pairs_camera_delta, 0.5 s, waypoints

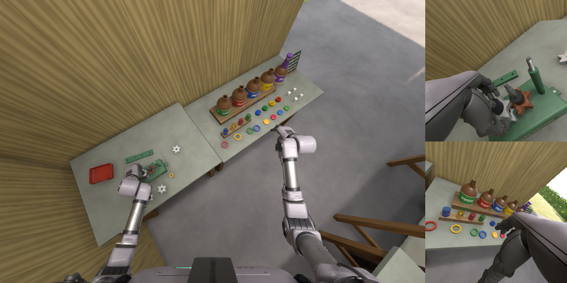R 350 -12 793, 0 36 93, 0 -93 36, 96, tips 15 -12 123, 26 105 124, 5 106 125, -16 106 122, -40 102 103. L -421 188 848, 0 36 93, 57 76 -30, 53, tips 15 -13 125, 24 -80 125, 5 -81 125, -14 -80 122, -35 -81 110. Base. Camera 954, 0 -36 -93

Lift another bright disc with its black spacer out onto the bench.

R: position x=+0 y=+0 z=+0 | L: position x=+1 y=+0 z=+0 grip=-13 thumb thumb_x=+0 thumb_y=-7 thumb_z=+0 index index_x=+0 index_y=+7 index_z=+0 middle middle_x=+0 middle_y=+6 middle_z=+0 ring ring_x=+0 ring_y=+7 ring_z=+0 little little_x=+1 little_y=+5 little_z=+0 | base forward=+0 left=+0 turn_left=+0.0
